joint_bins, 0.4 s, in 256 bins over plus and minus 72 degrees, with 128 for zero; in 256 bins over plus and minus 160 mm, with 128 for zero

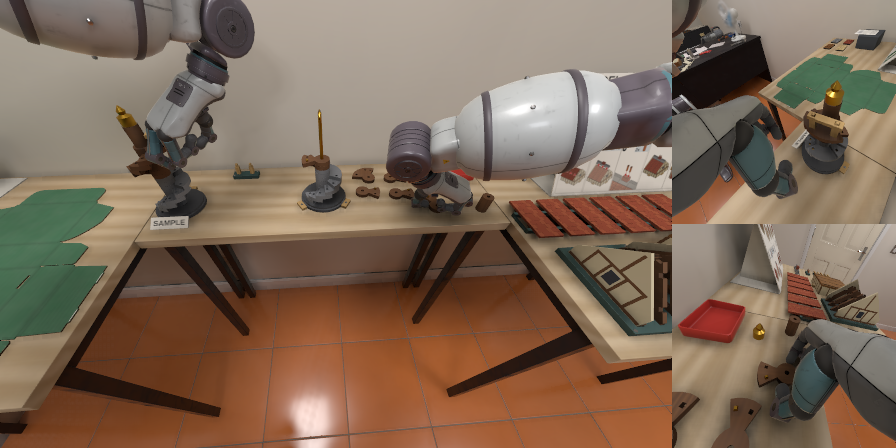R joints 142 45 -121 116 -107 104 -2, 695 -304 -1, 28 -8 -96, -25 -97 1, 25, tips 25 26 133, 25 89 135, 9 54 93. L joints 159 34 -126 96 112 -108 -153, 721 276 164, 24 24 -94, 86 -50 10, 26, tips 24 -26 133, 25 -90 135, 9 -54 93. Torso joints 283. Base. Camera 256 -5 431, 68 -4 -73, -6 -100 0

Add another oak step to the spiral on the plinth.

128 128 128 128 128 128 128 37 128 127 128 129 126 128 128 128 128 128 128 128 128 128 128 128 55 128 128 128 128 128 128 128 128 128 128 128 128 128
